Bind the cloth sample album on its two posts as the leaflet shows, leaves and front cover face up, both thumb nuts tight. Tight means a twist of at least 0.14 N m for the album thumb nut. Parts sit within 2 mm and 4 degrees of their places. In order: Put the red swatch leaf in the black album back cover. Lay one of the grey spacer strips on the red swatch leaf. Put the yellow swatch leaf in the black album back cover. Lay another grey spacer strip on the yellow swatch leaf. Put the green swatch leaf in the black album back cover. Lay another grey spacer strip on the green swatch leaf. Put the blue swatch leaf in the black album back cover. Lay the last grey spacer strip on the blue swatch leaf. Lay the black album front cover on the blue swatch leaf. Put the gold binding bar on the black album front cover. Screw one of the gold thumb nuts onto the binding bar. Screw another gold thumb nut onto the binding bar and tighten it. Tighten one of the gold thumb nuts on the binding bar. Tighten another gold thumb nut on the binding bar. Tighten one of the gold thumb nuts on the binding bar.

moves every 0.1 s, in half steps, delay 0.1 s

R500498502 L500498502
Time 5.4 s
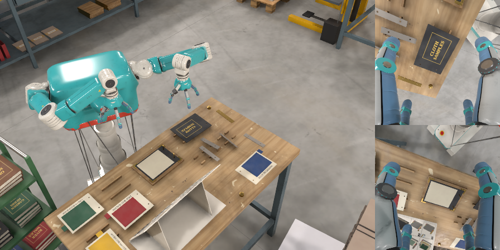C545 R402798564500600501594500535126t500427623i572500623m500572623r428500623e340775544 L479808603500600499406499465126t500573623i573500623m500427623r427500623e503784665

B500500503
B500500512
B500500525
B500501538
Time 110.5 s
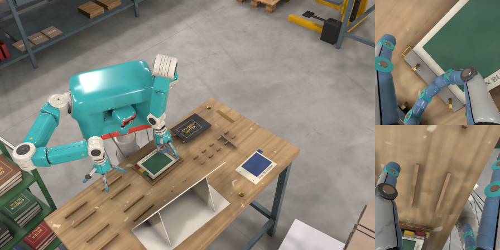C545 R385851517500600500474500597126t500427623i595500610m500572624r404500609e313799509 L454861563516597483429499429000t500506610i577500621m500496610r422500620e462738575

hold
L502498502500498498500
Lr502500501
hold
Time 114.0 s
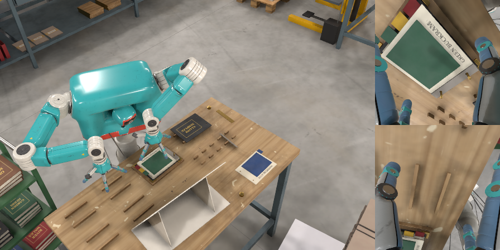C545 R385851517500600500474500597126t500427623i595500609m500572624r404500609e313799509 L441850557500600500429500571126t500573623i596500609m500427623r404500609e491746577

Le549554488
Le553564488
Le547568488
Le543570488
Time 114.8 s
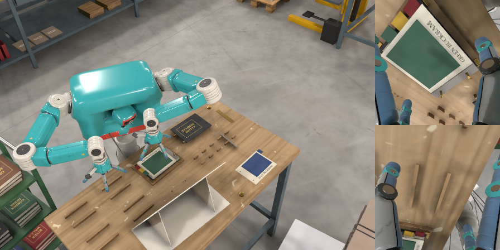C545 R385851517500600500474500597126t500427623i595500610m500572624r404500609e313800509 L441850557500600500429500571126t500573623i596500609m500427623r404500609e510776572

Le519582492
Le511582493
Le510584495
Le502584496
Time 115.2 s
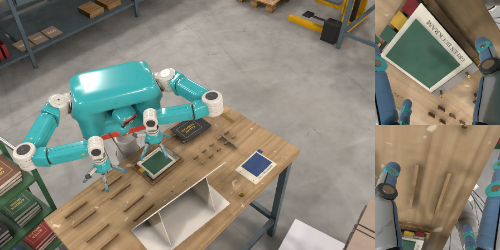C545 R385851517500600500474500597126t500427623i595500610m500572624r404500609e313800509 L441849557500600500429500571126t500573623i596500609m500427623r404500609e512789571

L500498502e500564498
Le496530498
hold
hold
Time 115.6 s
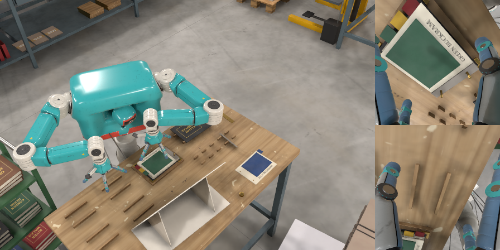C545 R385851517500600500474500597126t500427623i595500610m500572624r404500609e313799509 L441850557500600500429500571126t500573623i596500609m500427623r404500609e512802570

hold
L518498501500488500500t500496500m500504500
L542498499500470500500t500495502i499500501m500507502r501500501
L576498496500446500500t500497500i500500499m500502500r499500500
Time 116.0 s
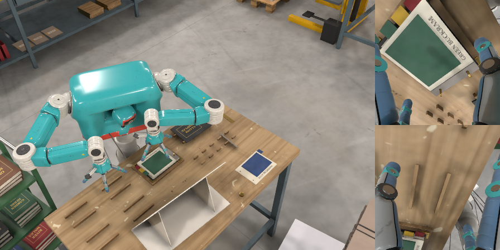C545 R385851517500600500474500597126t500427623i595500610m500572624r404500609e313799509 L444850556501600500425500566126t500570623i596500609m500430624r404500609e514802571

L602498494500426500500t500498501m500502501
L618500492498414500500t500494501i498500502m500507502r503500503
L624500490498410500500t500501500i502500498m500500499r501500500
L628500489500408500500t500497501i501500499m500505501r501500501
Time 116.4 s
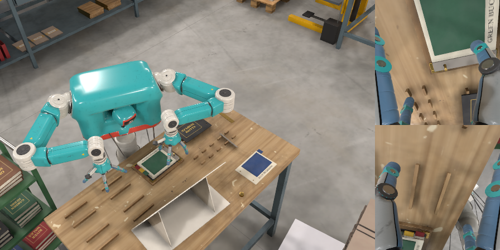C545 R385851517500600500474500597126t500427623i595500610m500572624r404500609e313799509 L466850554500600500401500516117t500565625i593500611m500435625r405500610e527800588

L628500489500408500500t500502499i503500497m500497499r498500498
L628500489500408498500t500496500i501500499m500504501r501500501
L628500489500408498500t500501499i503500497m500499499r500500499
L627500487500408498500t500502499i502500498m500497498r498500498
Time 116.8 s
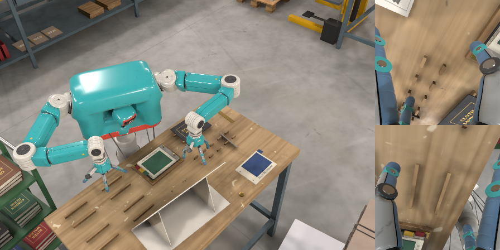C545 R385851517500600500474500597126t500427623i595500610m500572624r404500609e313799509 L494851551500600500414500449115t500565624i593500612m500436625r406500611e536796609

L627500487498408500500m500496498r497500497
L628500489498408500500i502500498
L628498489500408498500i502500498r497500497
L627500487500408498500i504500496e500496502
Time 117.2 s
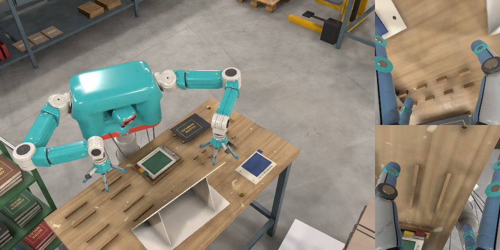C545 R385851517500600500474500597126t500427623i595500610m500572624r404500609e313799509 L522852548499600500467500406121t500567623i592500612m500433623r407500611e538794619

L627500487500408498500e499500492
L627498487500408498500e498508480
L623500488500410500500e496512470
L613500489500416500500
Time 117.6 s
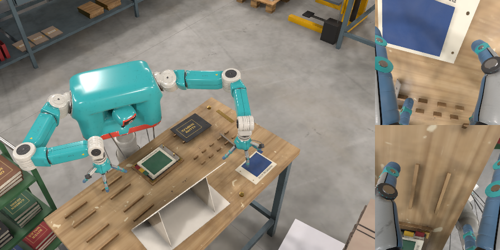C545 R385851517500600500474500597126t500427623i595500610m500572624r404500609e313799509 L550853545499600500534501406122t500568623i592500612m500432623r407500611e538794618

L597498490500430498500
L558498495500460498500
L518496499500486498500
hold
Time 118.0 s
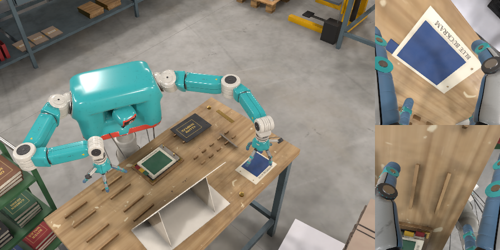C545 R385851517500600500474500597126t500427623i595500610m500572624r404500609e313800509 L567854544499600500570501429122t500568623i592500612m500432623r407500611e536797610

hold
hold
hold
L500514502
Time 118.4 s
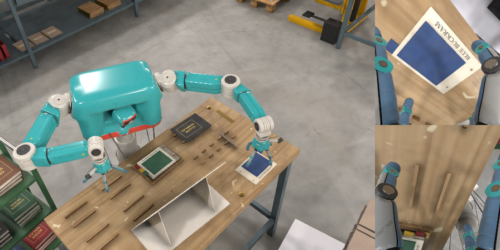C545 R385851517500600500474500597126t500427623i595500610m500572624r404500609e313800509 L567854544500600500570500429122t500568623i592500612m500432623r407500611e536797610

L500534504
L500556506
L500568506498498500500
L500560506
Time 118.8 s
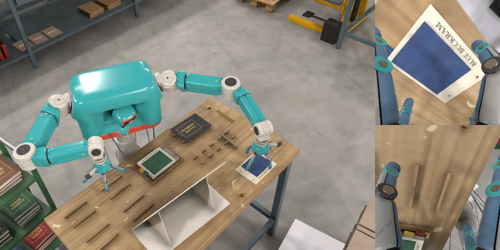C545 R385851517500600500474500597126t500427623i595500610m500572624r404500609e313800509 L567863544500600500570500429122t500568623i592500612m500432623r407500611e536800610

L500542504
L500524502
L500510506
L505502518
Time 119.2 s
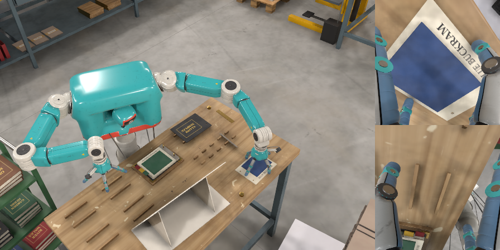C545 R385851517500600500474500597126t500427623i595500610m500572624r404500609e313800509 L567872545500600500571500429122t500568623i592500612m500432623r407500611e536804610

L513500531
L520498549
L525498562500502500500
L530498572m500502501
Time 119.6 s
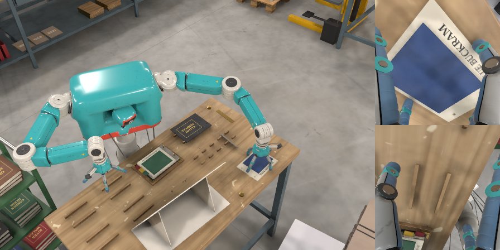C545 R385851517500600500474500597126t500427623i595500610m500572624r404500609e313800509 L571872554500600500570500429124t500569623i592500612m500431623r407500611e538803617

L533498578
L533498578t500498501
L533498578t500497501m500503501
L533498578
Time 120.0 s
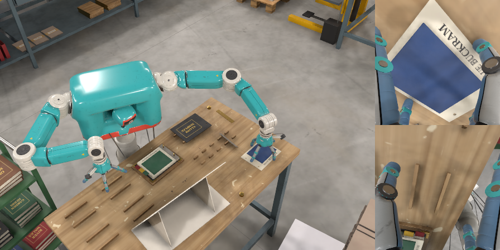C545 R385851517500600500474500597126t500427623i595500610m500572624r404500609e313800509 L578872568500600500570500429124t500569623i592500612m500431623r407500611e539800626

L533498580500502500500
L535498577t500497501
L535498577m500504501
L532498574t500496501
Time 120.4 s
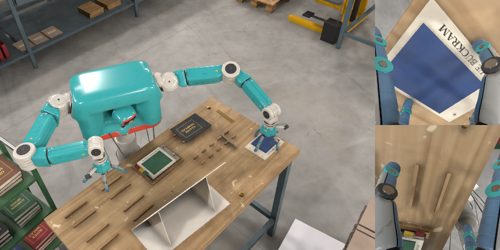C545 R385851517500600500474500597126t500427623i595500610m500572624r404500609e313800509 L585872585500600500569500428124t500569623i592500612m500431623r407500611e539796635

L528498568
L520498550
L515498535
L508498519m500504501
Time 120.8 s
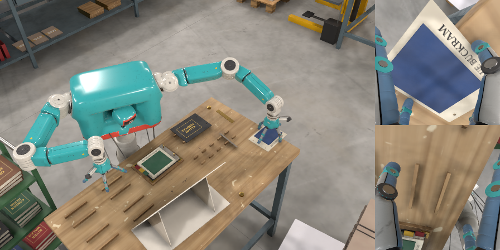C545 R385851517500600500474500597126t500427623i595500610m500572624r404500609e313800509 L590872597500600500569500428122t500567623i592500612m500432623r407500611e538793641

hold
Lt500498500
hold
Lm500502501
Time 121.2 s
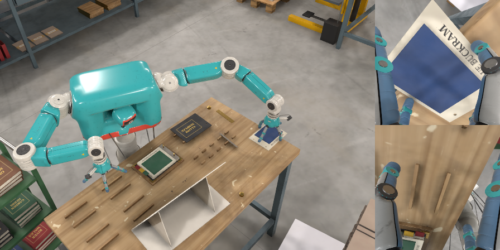C545 R385851517500600500474500597126t500427623i595500610m500572624r404500609e313800509 L591872599500600500569500428120t500567623i592500612m500433623r407500611e538793641

L502498504t500499500
L506500505500502500500
L511500511
L513500513t500499501
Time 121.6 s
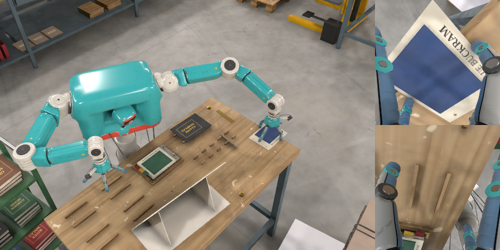C545 R385851517500600500474500597126t500427623i595500610m500572624r404500609e313800509 L592872600500600500569500427121t500567623i592500612m500433623r407500611e538793641

L513500513500502500500
L511500511t500503501m500498501
L507496507t500505501m500496501
L504490506t500505500m500496500
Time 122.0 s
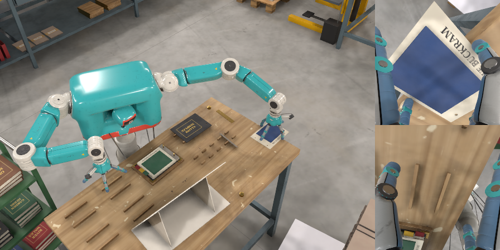C545 R385851517500600500474500597126t500427623i595500610m500572624r404500609e313800509 L594872602500600500568500427125t500570623i592500612m500430624r407500611e538794641

L507480507t500503500
L511474511498498498500
L511480511t500499500
L507488507500498500500
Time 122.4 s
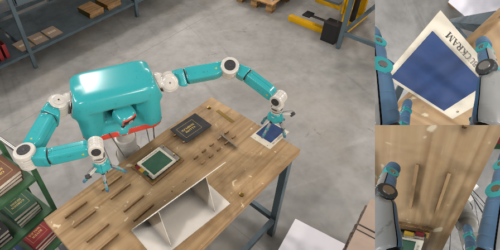C545 R385851517500600500474500597126t500427623i595500610m500572624r404500609e313800509 L596869604500600499569499427126t500574624i592500612m500428624r407500611e538793641

hold
hold
hold
L500504502
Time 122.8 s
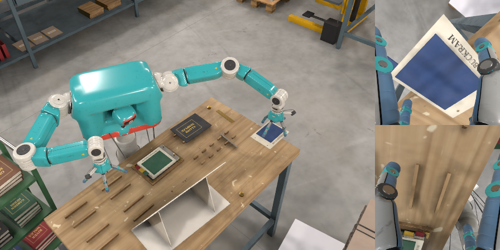C545 R385851517500600500474500597126t500427623i595500610m500572624r404500609e313800509 L597868604500600500569500428126t500572624i592500612m500428624r407500611e538793641

L502514502
L502522502500498500500
L500524502
L498516502
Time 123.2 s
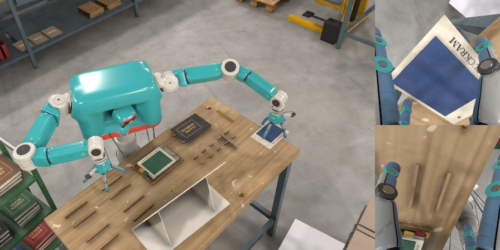C545 R385851517500600500474500597126t500427623i595500610m500572624r404500609e313800509 L597872604500600500570500428126t500572624i592500612m500428624r407500611e538795640

L500506502
hold
hold
hold
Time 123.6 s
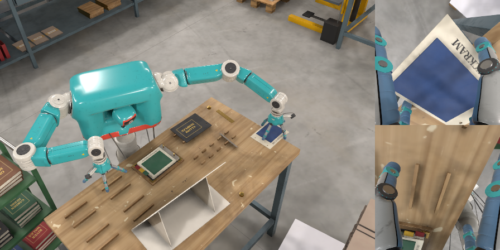C545 R385851517500600500474500597126t500427623i595500610m500572624r404500609e313800509 L597874604500600500570500428126t500572624i592500612m500427623r407500611e538796640

hold
Lt500496500m500504500
Lm500505500
Lm500499500
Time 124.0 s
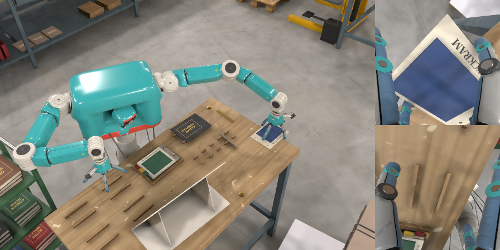C545 R385851517500600500474500597126t500427623i595500610m500572624r404500609e313800509 L597874604500600500570500428126t500571624i592500612m500429623r406500611e538796640

Lt500491503i503500498m500514505r498500499
Lt500481505i501500500m500532506r501500501
Lt500473504i497500502m500547503r504500503
Li494500505m500545503r505500504
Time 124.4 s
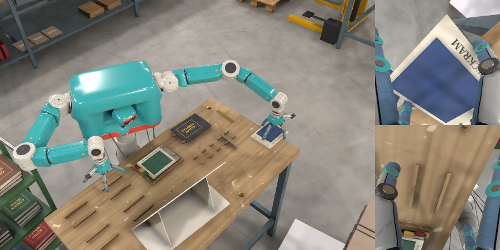C545 R385851517500600500474500597126t500427623i595500610m500572624r404500609e313800509 L597874604500600500570500428125t500569624i593500611m500430624r406500611e538796640

Lt500472503i494500504m500544502r505500504
Li497500502m500543502r505500504
L498496500i498500501r506500504
L498492500i495500503r504500503
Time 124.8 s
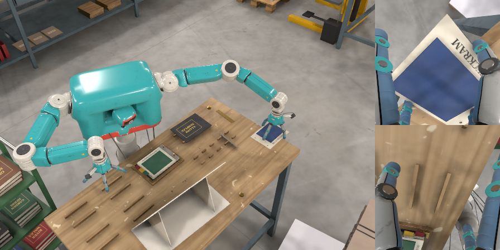C545 R385851517500600500474500597126t500427623i595500610m500572624r404500609e313800509 L597874604500600500570500428124t500568624i586500617m500431624r412500615e538796640

L496476498
L492460495i495500503r503500502
L481450486r501500501
L470450476
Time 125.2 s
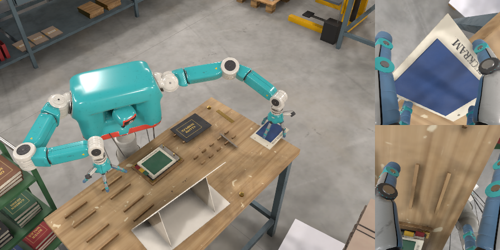C545 R385851517500600500474500597126t500427623i595500610m500572624r404500609e313800509 L596869603500600500570500428124t500568624i581500619m500431624r415500618e538794641

L474460476
L480476482
L489488491
hold
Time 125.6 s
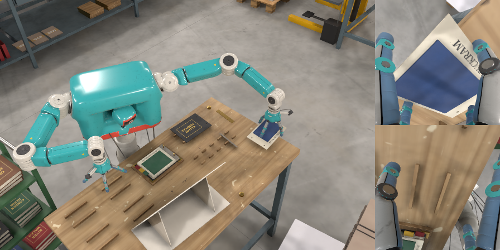C545 R385851517500600500474500597126t500427623i595500610m500572624r404500609e313800509 L591862598500600500570500428124t500568624i580500620m500431624r416500618e537788643

hold
hold
L492494499500504500500
L482488496502510500500
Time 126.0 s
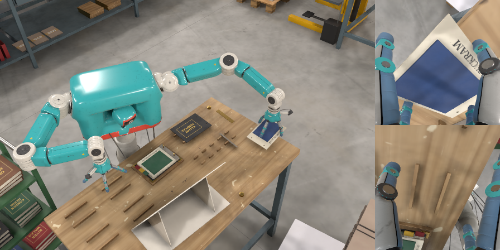C545 R385851517500600500474500597126t500427623i595500610m500572624r404500609e313800509 L591862598500600500570500428124t500568624i580500620m500431624r416500618e537788643

L465480491500520500500
L447474484498530502500
L426468478498542504500
L409466471499552506500
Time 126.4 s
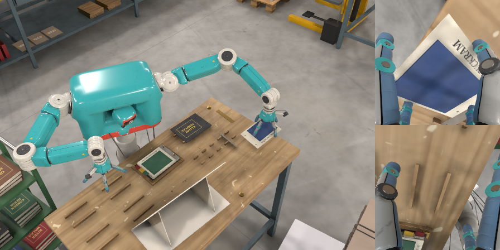C545 R385851517500600500474500597126t500427623i595500610m500572624r404500609e313800509 L582858595499600500556500417124t500568624i580500620m500431624r416500618e535783646

L399468468499560508500
L395470467497562508500
L391476465499564506500
L387482463498566504500
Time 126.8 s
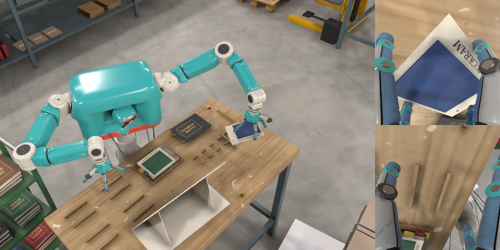C545 R385851517500600500474500597126t500427623i595500610m500572624r404500609e313800509 L560852588494600500515500401124t500568624i580500620m500431624r416500618e532776650

L383488464500568504500
L383490464502568502500
L382492462502570502500
L382492462502570504500
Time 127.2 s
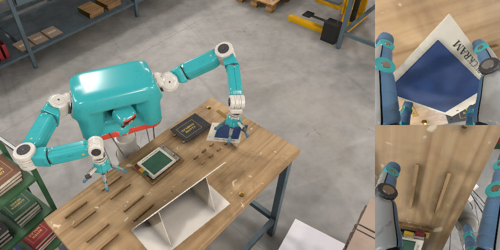C545 R385851517500600500474500597126t500427623i595500610m500572624r404500609e313800509 L535850580494600504464501407124t500568624i580500620m500431624r416500618e532776649

L382492462502568506500e523544444
L382492462502568506500e522550426
L382492462500568504500e519562412
L383496464500568504500e512566399
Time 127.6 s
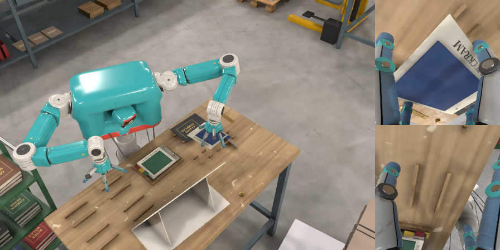C545 R385851517500600500474500597126t500427623i595500610m500572624r404500609e313800509 L509849571494599509422501437124t500568624i580500620m500431624r416500618e537786637

L385496463500568504500
L384496461500568502500
L384496461498566502500
L387498463498566500500
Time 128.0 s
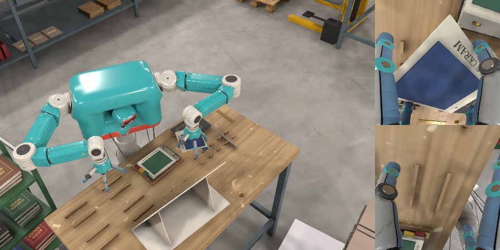C545 R385851517500600500474500597126t500427623i595500610m500572624r404500609e313800509 L484849563498599511401499483124t500568624i580500620m500431624r416500618e537799613

L387496463498566500500e443508370
L385496463500566500500e429488373
L384496461500566500500e420476382
L389500463502564502500e411484395
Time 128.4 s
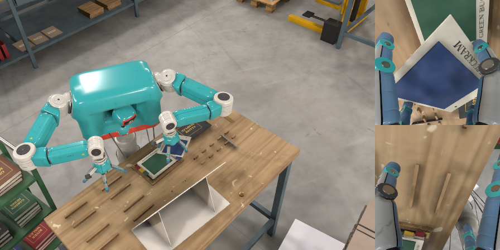C545 R385851517500600500474500597126t500427623i595500610m500572624r404500609e313799509 L459849555503599510405500532124t500568624i580500620m500431624r416500618e525803584

L403504468502558500500
L418510475502548500500
L443518485502532500500
L467522491500518502500
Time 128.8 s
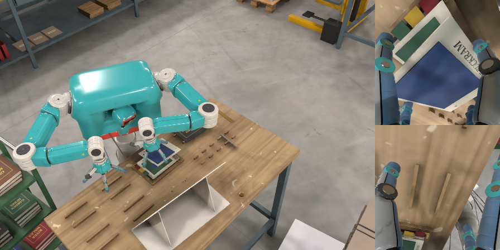C545 R385851517500600500474500597126t500427623i595500610m500572624r404500609e313799509 L439851549508599510425499566124t500568624i580500620m500431624r416500618e506802565

L486512497500510502500
L496502500
hold
hold
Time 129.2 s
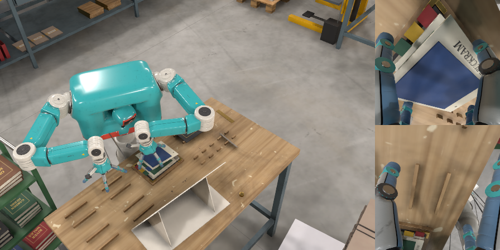C545 R385851517500600500474500597126t500427623i595500610m500572624r404500609e313799509 L436854548508599510430499571124t500568624i580500620m500431624r416500618e502804562

L500498502502498498500
L500500502504498496500e489482493
L500502502503498494500e491476493
L500500500503498494500
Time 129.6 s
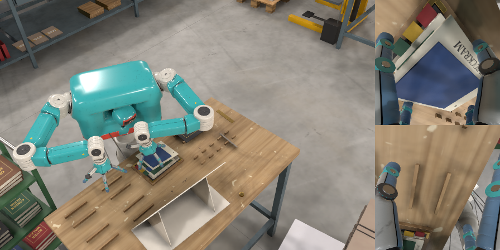C545 R385851517500600500474500597126t500427623i595500610m500572624r404500609e313799509 L436855548510599511429499570124t500568624i580500620m500431624r416500618e501803562

L500500500504500496500
L500502500
L498504502
L498506502
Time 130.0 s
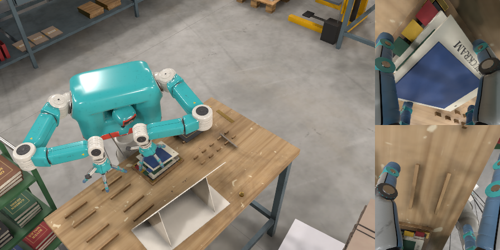C545 R385851517500600500474500597126t500427623i595500610m500572624r404500609e313800509 L437856548512598513429500570124t500568624i580500620m500431624r416500618e500801561

L500508502
L500510502
L500508502
L498504502
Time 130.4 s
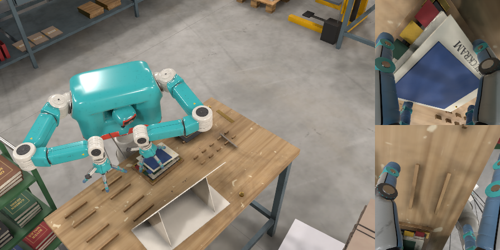C545 R385851517500600500474500597126t500427623i595500610m500572624r404500609e313800509 L437858548512598513429499570124t500568624i580500620m500431624r416500618e500803561

L498500502
hold
hold
L500500502498500502500
L500504502494500504500t500471503i499500500m500542502
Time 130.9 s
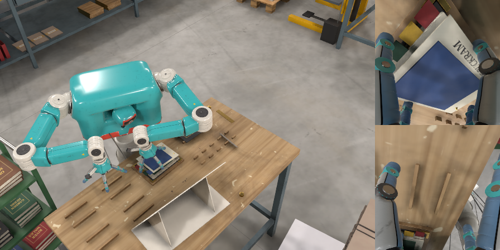C545 R385851517500600500474500597126t500427623i595500610m500572624r404500609e313800509 L436859548512598513429500570124t500568624i580500620m500431624r416500618e500803561

L500508502491500507500
L500510502491500509500i498500501e515504511
L500508502491500509500i497500501
L500506502491500509500
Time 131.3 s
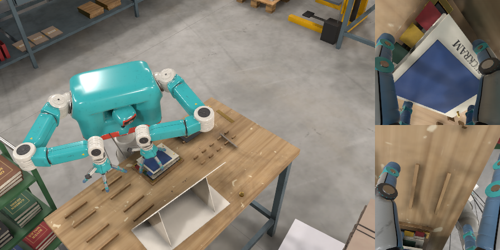C545 R385851517500600500474500597126t500427623i595500610m500572624r404500609e313799509 L436861548508599508429500570124t500568624i579500620m500431624r416500618e503805563

L500506504493500507500
L500504502494500504500
L500500502496500502500
hold
